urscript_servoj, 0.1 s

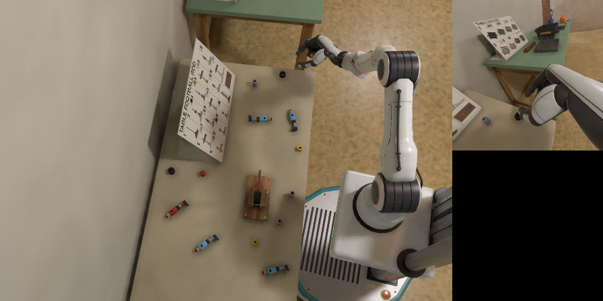R joints 76 57 95 -52 -46 102, 419 -617 131, 70 17 -69, 24 -97 1, 18, tips 22 39 176, 22 95 178, 9 61 104, -14 57 93, -30 56 84. Torso joints 589. Base. Camera 404 454 1759, 12 -34 -93, -97 -25 -4
servoj([1.3255, 0.9928, 1.6507, -0.9151, -0.7994, 1.7890])
rq_move(221)
set_thumb([0.022, 0.039, 0.176])
set_index([0.022, 0.095, 0.178])
set_middle([0.009, 0.061, 0.104])
set_ring([-0.014, 0.057, 0.093])
set_little([-0.030, 0.056, 0.084])
set_torso([0.589])
set_base([0.000, 0.000, 0.0000])

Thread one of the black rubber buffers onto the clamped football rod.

servoj([1.3185, 1.0995, 1.5976, -0.8280, -0.8234, 1.7093])
rq_move(209)
set_thumb([0.021, 0.034, 0.177])
set_index([0.021, 0.098, 0.179])
set_middle([0.009, 0.061, 0.105])
set_ring([-0.014, 0.057, 0.094])
set_little([-0.030, 0.056, 0.085])
